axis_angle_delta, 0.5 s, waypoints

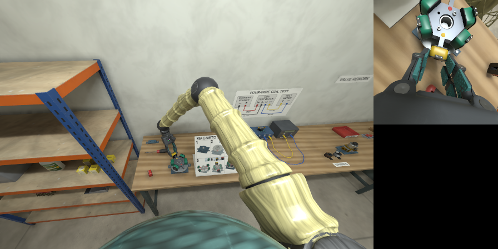R 731 -28 70, -43 -18 -89, -38 92 0, 39. Base. Camera 133 -17 879, 73 -15 -66, -21 -98 0

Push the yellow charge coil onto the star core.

position: -0.7 -0.3 0.0; rotation: 0.00 1.00 0.05 0.1; gripper: 0.0
